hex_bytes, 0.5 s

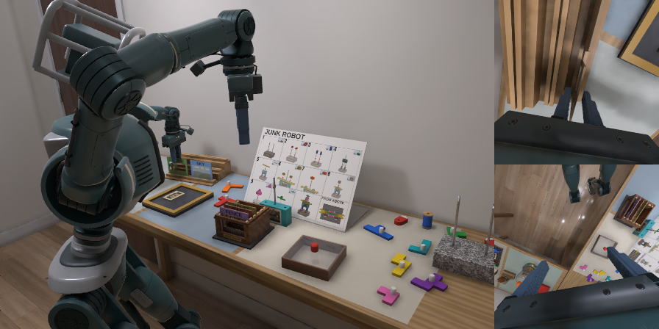R -24 231 827, 0 100 0, -6 0 100, 110. L -352 590 1700, 0 100 1, -48 1 -88, 22. Base. Camera 682, -2 35 94, 100 6 0

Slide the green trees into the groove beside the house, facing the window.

800800800800800800000801801807800800800FFF800800800
